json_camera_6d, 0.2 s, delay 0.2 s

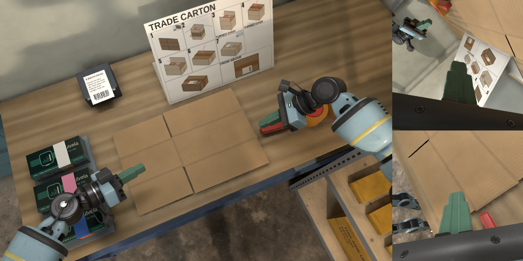R 203 -20 886, -66 39 64, -1 -85 52, 0. L -157 107 823, 79 -43 43, -59 -33 74, 0. Base. Camera 967, -1 -34 -94
{"right": {"position": [0.203, -0.020, 0.886], "rotation": [-0.754, -0.337, -0.563, -0.006, -0.855, 0.519], "gripper": 0.000}, "left": {"position": [-0.157, 0.107, 0.823], "rotation": [0.180, 0.838, 0.515, -0.586, -0.329, 0.740], "gripper": 0.000}, "base": [0.000, 0.000, 0.000]}

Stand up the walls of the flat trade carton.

{"right": {"position": [0.201, -0.026, 0.896], "rotation": [-0.656, -0.433, -0.619, 0.042, -0.839, 0.543], "gripper": 0.000}, "left": {"position": [-0.176, 0.103, 0.832], "rotation": [0.514, 0.748, 0.419, -0.630, -0.002, 0.777], "gripper": 0.000}, "base": [0.000, 0.000, 0.000]}
